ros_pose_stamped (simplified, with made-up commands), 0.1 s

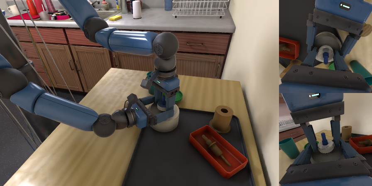R 646 91 91, 55 83 -10, 84 -55 0, 90. L 651 96 98, 0 0 -100, -88 48 0, 54. Base. Camera 820 -355 512, -41 69 -60, 88 47 -6
right_pose: {position: {x: 0.6456, y: 0.0913, z: 0.0909}, orientation: {x: -0.653, y: -0.353, z: -0.590, w: 0.318}}
right_gripper: {position: 0.0900}
left_pose: {position: {x: 0.6510, y: 0.0959, z: 0.0984}, orientation: {x: -0.509, y: 0.861, z: -0.002, w: 0.001}}
left_gripper: {position: 0.0542}
base: {forward: 0.0000, left: 0.0000, turn_left: 0.000}

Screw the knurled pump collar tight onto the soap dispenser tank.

right_pose: {position: {x: 0.6444, y: 0.0908, z: 0.0751}, orientation: {x: -0.665, y: -0.359, z: -0.577, w: 0.311}}
left_pose: {position: {x: 0.6531, y: 0.0966, z: 0.0963}, orientation: {x: -0.695, y: 0.719, z: -0.001, w: 0.001}}
base: {forward: 0.0001, left: 0.0000, turn_left: 0.000}
